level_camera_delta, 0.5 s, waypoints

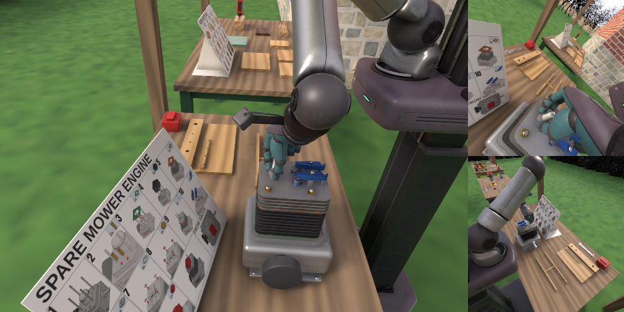R 94 394 498, 0 100 0, -12 0 99, 14, tips 16 32 124, 24 59 125, 6 61 126, -10 42 56, -22 41 51. Base. Camera 628, 1 59 81, 100 -3 0

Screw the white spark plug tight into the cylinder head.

R501500499501603500487t501520493i498492497m499490496r500500500l500500500 B500500500
